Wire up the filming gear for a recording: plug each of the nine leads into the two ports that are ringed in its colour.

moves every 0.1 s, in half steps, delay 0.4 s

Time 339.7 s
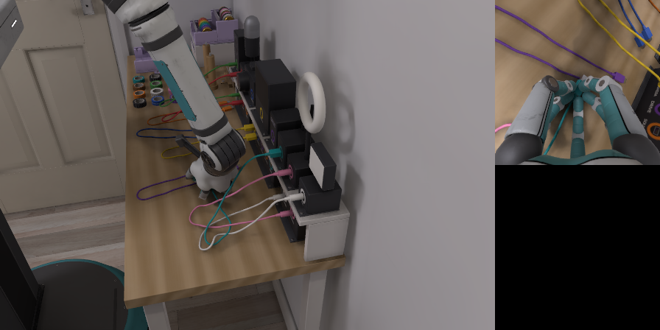C538 R473669451479579558598519509013t500485645i514495644m509512644r493512644l488494644e438531425

Ri499500500r499497500
hold
hold
hold
Rl501503499
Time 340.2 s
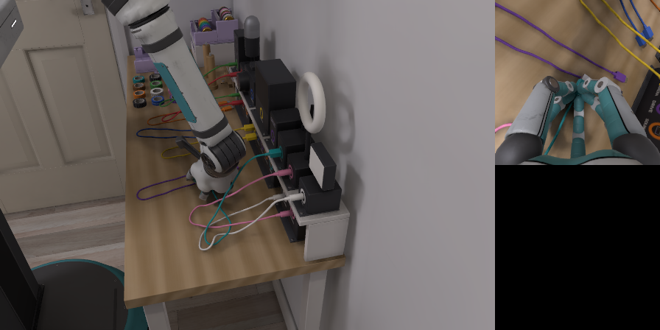C538 R473670451479579558598519509012t500485645i513496643m510511644r495512643l490494644e438531424

R499502499501500501500
R497502497510500504500
R498500496519500506500
R498500496523500507500i499501499m497498498
R498498496523500507500
R497496497514500505500m498498499
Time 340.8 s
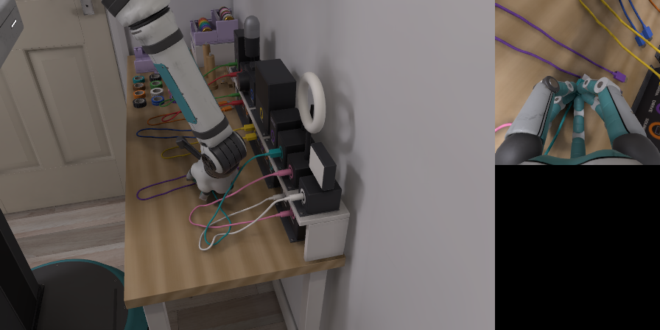C538 R473670451479577560598520509012t500485645i512496644m510511644r495511644l490494643e438533423

R497494500506500503500
R497490503
R499486501
R499480499t500502500
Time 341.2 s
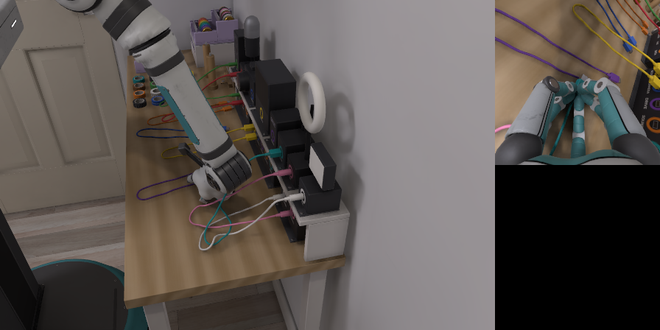C538 R474669450475566571597523513010t500486644i511496643m508510643r496511644l490494643e437541419

R499486499
Ri499500500
Rt500502499m498498499r500496498l503503499
hold
